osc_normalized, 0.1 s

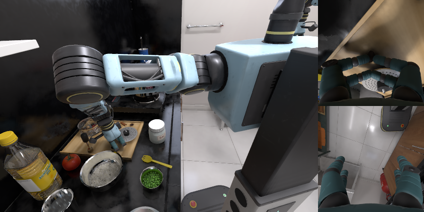R 331 -401 337, 0 0 -100, 0 100 0, 112, tips 19 -66 131, 19 66 131, -19 66 131, -19 -66 131. L 227 516 7, 7 -12 -99, 89 45 0, 5, tips 19 11 107, 19 -10 108, -19 -4 108, -19 6 107. Base. Camera -300 404 535, 83 -16 -54, -22 -97 -5

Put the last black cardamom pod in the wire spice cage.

[0.000, 0.000, 0.000, 0.000, 0.000, 0.000, -1.00, 0.000, 0.000, 0.000, 0.000, 0.000, 0.000, 0.000, 0.000, 0.000, 0.000, 0.000, 0.000, 0.000, 0.000, 0.006, 0.000, 0.000, 0.000, 1.00, 0.000, 0.000, 0.000, 0.000, 0.000, 0.000, 0.000, 0.000, 0.000, 0.000, 0.000, 0.000, 0.000, 0.000, 0.000]
